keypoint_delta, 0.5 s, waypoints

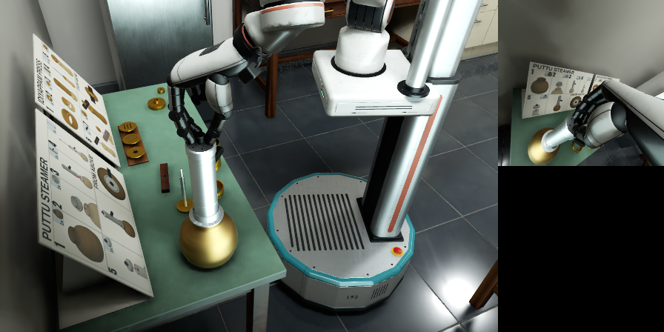R -84 452 605, -5 100 2, -93 -6 37, 10, tips 21 50 176, 35 82 178, 9 81 178, -14 61 79, -31 59 73. Base. Camera 1598, 1 66 75, 100 -1 0

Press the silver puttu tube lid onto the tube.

R500494499509500497492499504t500495500i500505500m500505500r500500500l501499501 B500500500
